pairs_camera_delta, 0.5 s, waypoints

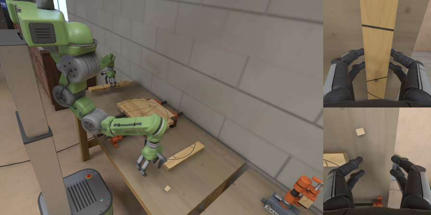R -54 284 845, -13 84 52, -76 26 -60, 65, tips 18 -41 147, 18 41 147, -18 41 146, -18 -40 146. L -469 -206 1642, -13 85 52, -63 -47 62, 52, tips 18 34 146, 18 -34 146, -18 -34 146, -18 34 146. Base. Camera 807, 13 -85 -52

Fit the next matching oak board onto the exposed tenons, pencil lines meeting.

R: position x=+0 y=+0 z=+1 grip=+1 thumb thumb_x=+0 thumb_y=+0 thumb_z=+0 index index_x=+0 index_y=+0 index_z=+0 middle middle_x=+0 middle_y=+0 middle_z=+0 ring ring_x=+0 ring_y=+0 ring_z=+0 | L: position x=+1 y=-1 z=-1 grip=-15 thumb thumb_x=+0 thumb_y=-14 thumb_z=-3 index index_x=+0 index_y=+21 index_z=-5 middle middle_x=+0 middle_y=+21 middle_z=-5 ring ring_x=+0 ring_y=-21 ring_z=-5 | base forward=-65 left=-55 turn_left=-0.1
